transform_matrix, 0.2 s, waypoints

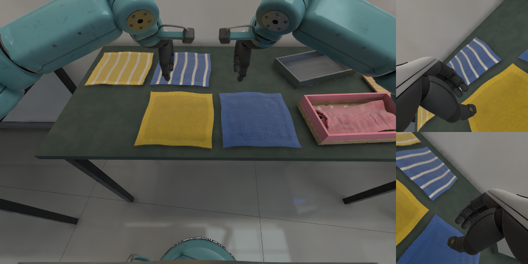R 591 -115 183, 0 0 -100, 100 -1 0, 26, tips 15 26 124, 21 67 125, 4 67 125. L 593 85 183, 0 0 -100, -100 1 0, 26, tips 15 -26 124, 21 -67 125, 4 -67 126. Base. Head 0 55. Camera 184 1 469, 57 0 -82, 0 -100 0
right matrix: 0.011 1.000 -0.003 0.591 1.000 -0.011 0.001 -0.115 0.001 -0.003 -1.000 0.183; gripper: 0.026; thumb: 0.015 0.026 0.124; index: 0.021 0.067 0.125; middle: 0.004 0.067 0.125
left matrix: -0.011 -1.000 -0.003 0.593 -1.000 0.011 -0.001 0.085 0.001 0.003 -1.000 0.183; gripper: 0.026; thumb: 0.015 -0.026 0.124; index: 0.021 -0.067 0.125; middle: 0.004 -0.067 0.126
base: 0.000 0.000 0.000
head: 0.001 0.958

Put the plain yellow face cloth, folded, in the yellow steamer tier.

right matrix: 0.011 1.000 -0.003 0.591 1.000 -0.011 0.002 -0.115 0.002 -0.003 -1.000 0.183
left matrix: -0.011 -1.000 -0.003 0.593 -1.000 0.011 0.001 0.085 0.000 0.003 -1.000 0.183; gripper: 0.027; index: 0.022 -0.068 0.125
base: 0.008 0.033 -0.004
